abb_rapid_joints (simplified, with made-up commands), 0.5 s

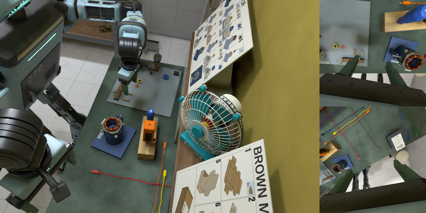R joints 150 52 -103 69 -74 116 -153, 499 -439 422, 0 0 -100, -16 -99 0, 110. L joints 111 22 -80 97 91 -100 70, 474 64 203, 0 -1 -100, -8 -100 1, 73. Torso joints 454. Base. Camera 728 -528 943, -11 58 -81, 95 30 9
T_ROB_R: MoveAbsJ [149.6,51.7,-102.5,68.6,-74.3,115.7,-152.9], v10, fine, tool0;
T_ROB_R: g_MoveTo 110.0;
T_ROB_L: MoveAbsJ [110.7,22.2,-79.8,97.2,91.1,-99.6,70.4], v10, fine, tool0;
T_ROB_L: g_MoveTo 72.9;
Set_torso [454.2];
Set_base [0.0,0.0,0.0];

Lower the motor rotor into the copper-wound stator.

T_ROB_L: MoveAbsJ [109.7,41.3,-78.6,103.3,91.5,-100.7,57.6], v300, fine, tool0;
T_ROB_L: g_MoveTo 57.0;
